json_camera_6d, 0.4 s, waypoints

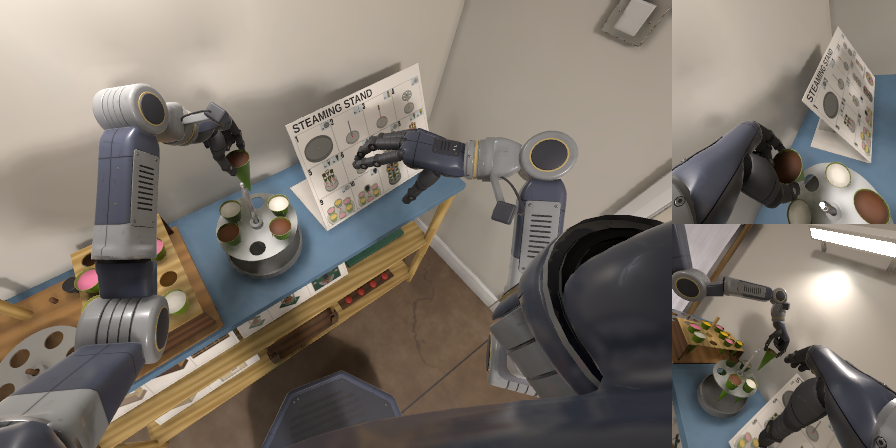R 86 -77 551, -55 30 78, -78 -52 -35, 96, tips 15 -12 123, 21 106 124, 4 106 125, -13 107 122, -28 104 102. L -209 -137 652, 21 55 81, -12 84 -53, 29, tips 14 -16 125, 15 -76 125, 6 -43 69, -10 -41 61, -21 -40 55. Base. Camera 734, 0 -54 -84
{"right": {"position": [0.086, -0.077, 0.551], "rotation": [-0.303, 0.801, -0.516, -0.781, -0.519, -0.348], "gripper": 0.096, "thumb": [0.015, -0.012, 0.123], "index": [0.021, 0.106, 0.124], "middle": [0.004, 0.106, 0.125], "ring": [-0.013, 0.107, 0.122], "little": [-0.028, 0.104, 0.102]}, "left": {"position": [-0.209, -0.137, 0.652], "rotation": [0.969, -0.012, -0.245, -0.124, 0.836, -0.534], "gripper": 0.029, "thumb": [0.014, -0.016, 0.125], "index": [0.015, -0.076, 0.125], "middle": [0.006, -0.043, 0.069], "ring": [-0.010, -0.041, 0.061], "little": [-0.021, -0.040, 0.055]}, "base": [0.000, 0.000, 0.000]}

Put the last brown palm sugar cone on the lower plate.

{"right": {"position": [0.086, -0.077, 0.550], "rotation": [-0.303, 0.802, -0.515, -0.781, -0.519, -0.348], "gripper": 0.096, "thumb": [0.015, -0.012, 0.123], "index": [0.021, 0.106, 0.124], "middle": [0.004, 0.106, 0.125], "ring": [-0.013, 0.107, 0.122], "little": [-0.028, 0.104, 0.102]}, "left": {"position": [-0.201, -0.125, 0.675], "rotation": [0.970, -0.012, -0.245, -0.124, 0.835, -0.536], "gripper": 0.014, "thumb": [0.014, -0.020, 0.124], "index": [0.015, -0.071, 0.124], "middle": [0.006, -0.043, 0.069], "ring": [-0.010, -0.041, 0.061], "little": [-0.021, -0.040, 0.055]}, "base": [0.000, 0.000, 0.000]}
